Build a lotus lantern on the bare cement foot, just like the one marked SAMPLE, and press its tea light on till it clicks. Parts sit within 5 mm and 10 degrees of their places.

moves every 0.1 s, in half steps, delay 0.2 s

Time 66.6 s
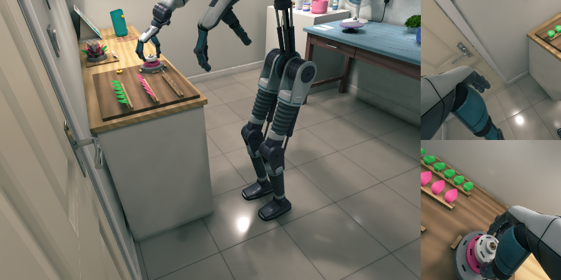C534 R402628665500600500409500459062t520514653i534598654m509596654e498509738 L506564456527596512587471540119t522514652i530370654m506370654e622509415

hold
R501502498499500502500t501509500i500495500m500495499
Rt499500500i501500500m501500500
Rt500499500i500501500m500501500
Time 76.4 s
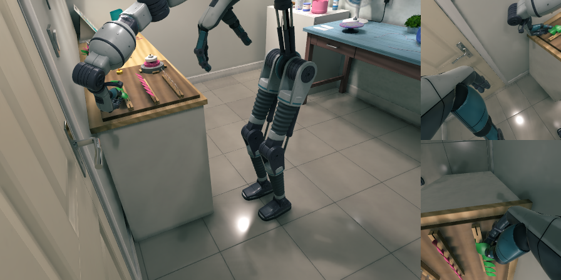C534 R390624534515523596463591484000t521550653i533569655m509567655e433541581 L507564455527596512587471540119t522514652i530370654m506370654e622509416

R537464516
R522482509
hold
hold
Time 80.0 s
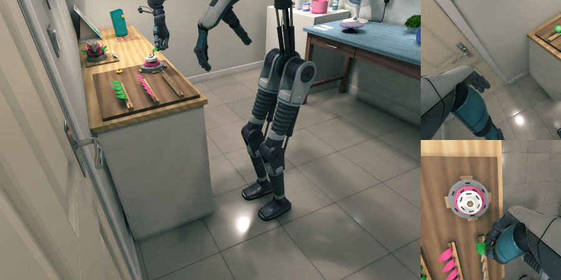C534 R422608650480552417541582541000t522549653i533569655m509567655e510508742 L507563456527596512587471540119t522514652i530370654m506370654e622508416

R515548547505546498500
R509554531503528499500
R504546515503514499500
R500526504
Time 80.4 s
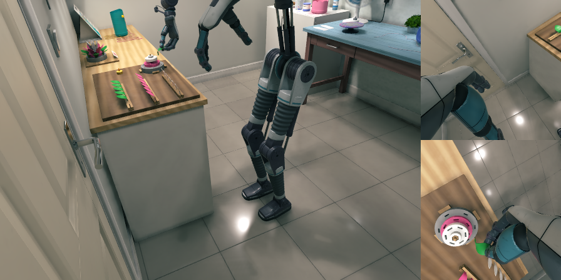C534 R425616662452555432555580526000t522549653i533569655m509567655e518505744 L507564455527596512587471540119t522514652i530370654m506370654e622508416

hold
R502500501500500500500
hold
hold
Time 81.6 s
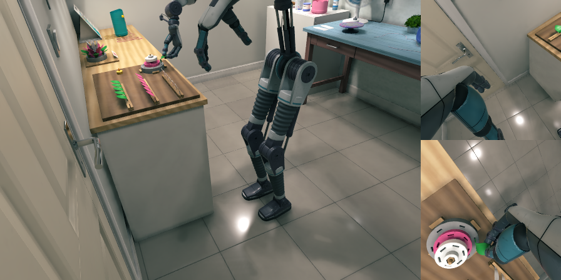C534 R426626663449555434555580524000t522549653i533569655m509567655e514506743 L507564456527596512587471540119t522514652i530370654m506370654e622509415

R501506494
R500506496
R502508501493498501500
R501508507486498502500
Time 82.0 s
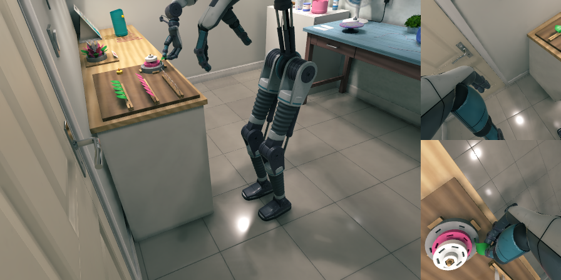C534 R426627662450555434555580524000t522549653i533569655m509567655e512507742 L507564455527596512587471540119t522514652i530370654m506370654e622509415

R501512512484500501500
R500514513486500502500
R500514509490500502500
R499510506492500503500
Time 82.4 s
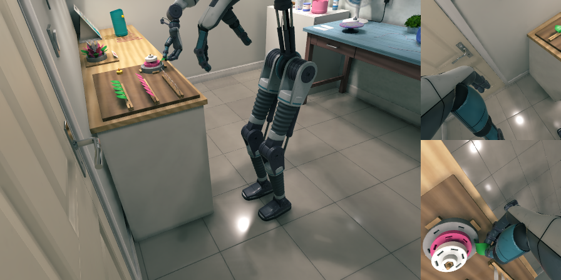C534 R426629663449549429555582517000t522549653i533569655m509567655e514508743 L507564456527596512587471540119t522514652i530370654m506370654e622509415

R501506503
hold
hold
Rt500502499i500499499m500499499
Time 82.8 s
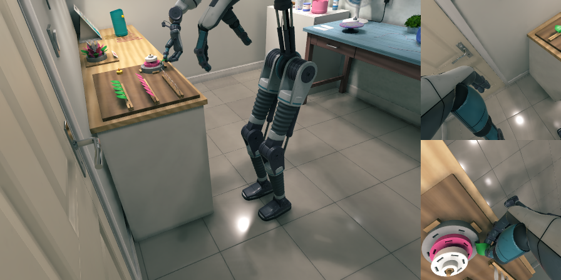C534 R426631664449544426554583513000t522549653i533569655m509567655e514508743 L507564455527596512587471540119t522514652i530370654m506370654e622509415

Rt499500500i500499500m500499500
Rt500499500i500501500m500501500
hold
Rt500499500i500502500m500502500
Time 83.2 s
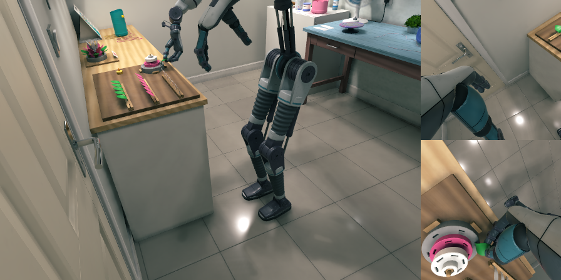C534 R426631664449545426554583513000t521548653i533569655m509567655e514508743 L507564456527596512587471540119t522514652i530370654m506370654e622509415

Rt500499500m500502500
Rt500495500i500505500m500505500
Rt500493500i500506500m500507500
Ri500504500
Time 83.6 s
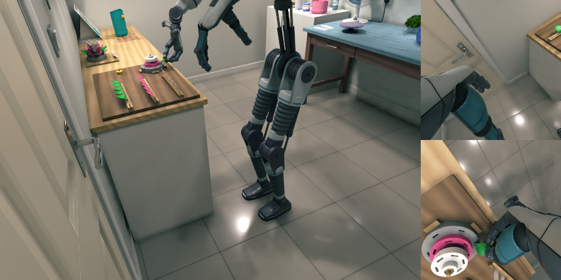C534 R426631664449545427554583513003t521547653i533571655m509570655e514508743 L507564456527596512587471540119t522514652i530370654m506370654e622509415

hold
hold
hold
hold
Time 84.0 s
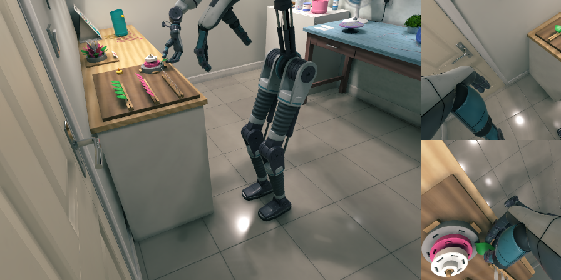C534 R426631664449545427554583513015t521540653i533576655m509576655e514508743 L507564456527596512587471540119t522514652i530370654m506370654e622509415

hold
R502496505504498495500
R506486510510496489500
R512468517518492482500
R514452522522488477500
R506430510520480481500e506494501
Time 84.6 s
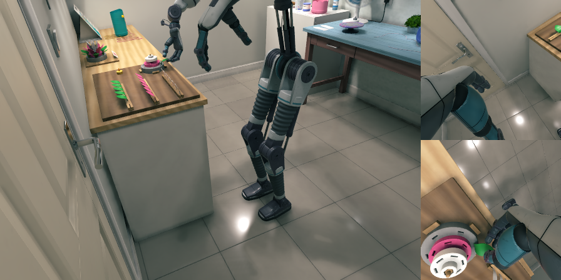C534 R428628667454553428559578520016t521540653i533576655m509576655e515507743 L507564456527596512587471540119t522514652i530370654m506370654e622509415

R496420489513472486500
R479426461507460495500
R468444438500446500500
R460466418496436500500
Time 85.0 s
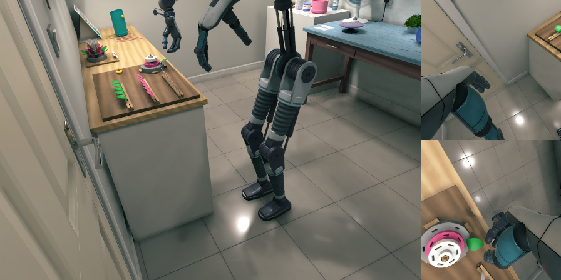C534 R428614665473564428560570540016t521540653i533576655m509576655e514506743 L507564456527596512587471540119t522514652i530370654m506370654e622509415

R456482412496430500500
R457492410495430502500
R457496410495430502500
R460498409496430500500
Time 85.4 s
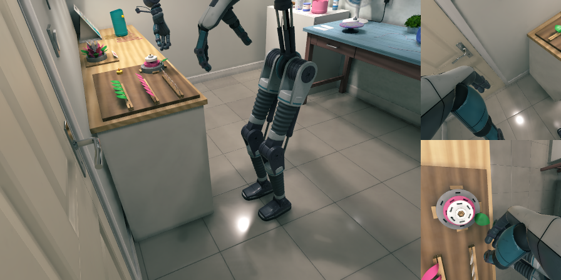C534 R421608648510562422534571561016t521540653i533576655m509576655e492510736 L506564456527596512587471540119t522514652i530370654m506370654e622509415

R459500406496430500500e380524428
R459502406496432500500e382518418
R457500406496432500500
R462502405498432499500
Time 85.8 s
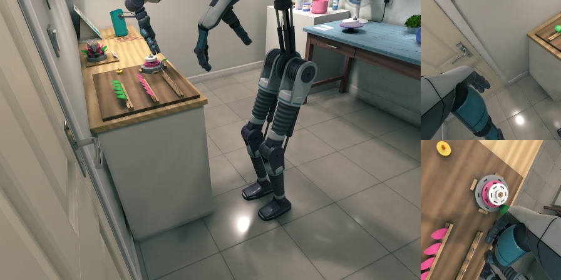C534 R415608629547559435501574567016t521540653i533576655m509576655e467516721 L507564456527596512587471540119t522514652i530370654m506370654e622509415

R464500405498432499500
R465498403496432498500
R465500403497432496500
R466502401499430497500e416508372
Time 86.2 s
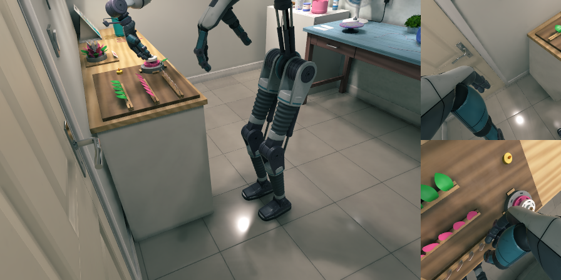C534 R408608611574557464471576558016t521540653i533576655m509576655e446520700 L506564456527596512587471540119t522514652i530370654m506370654e622509415

R467500399499430497500e425504367
R467500399499430497500e435504368
R471502401499432497500e447506367
R472502402499432497500e456502367
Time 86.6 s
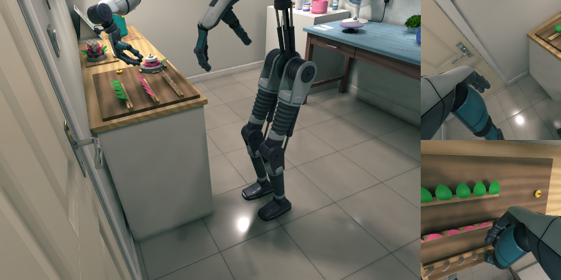C534 R401608592584554504449578537016t521540653i533576655m509576655e430522672 L506564455527596512587471540119t522514652i530370654m506370654e622509415

R472498402499432497500
R476502404501430498500
R478502404501430498500
R476500404503430499500e488494374
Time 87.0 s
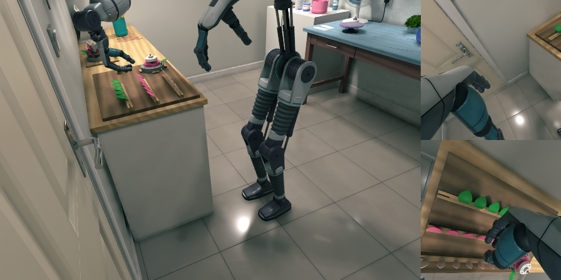C534 R395608574574551544440579508016t521540653i533576655m509576655e422523644 L507564456527596512587470540119t522514652i530370654m506370654e622509415

R478502404504430497500e495492377
R480504405504430497500e501494385
R480508410503432499500e506496396
R482526418502436501500e512506408
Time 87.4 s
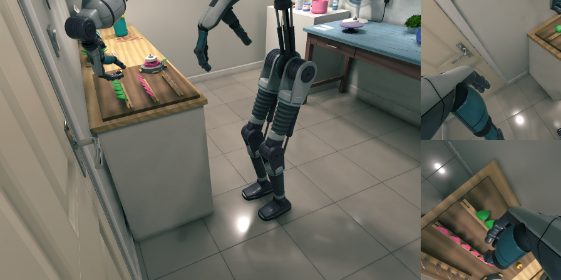C534 R389608555544548575445581480016t521540653i533576655m509576655e421522618 L507564455527596512587471540119t522514652i530370654m506370654e622509415

R485548430502444501500e516520421
R490582453501460498500e517542439
R493602474500476500500e517556457
R495592491e514550476
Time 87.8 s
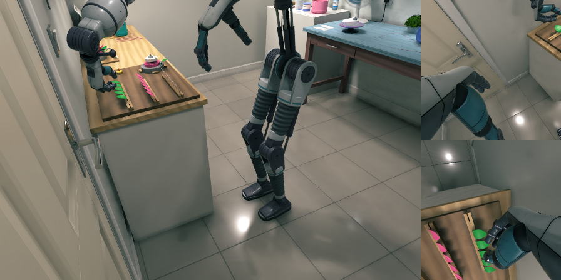C534 R384617540513546588458582463016t521540653i533576655m509576655e424526600 L507564455527596512587471540119t522514652i530370654m506370654e622509415

R498562499
R498532504
hold
hold
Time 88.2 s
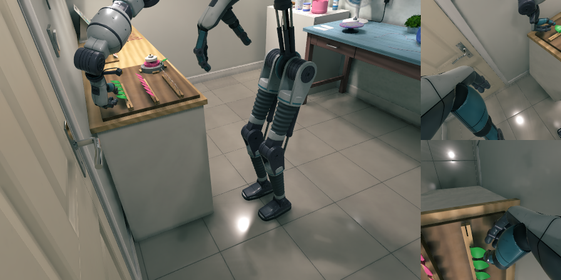C534 R383631539509546588459582461016t521540653i533576655m509576655e426534595 L506564455527596512587471540119t522514652i530370654m506370654e622509415

hold
hold
hold
R500502504504500497500
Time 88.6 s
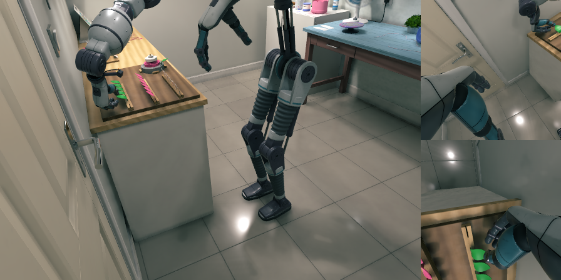C534 R383631539509547588459582461016t521540653i533576655m509576655e426534596 L507564455527596512587471540119t522514652i530370654m506370654e622509416

R501504512508502497500
R502512519516504495500
R500514522523506494500
R503516521526508493500
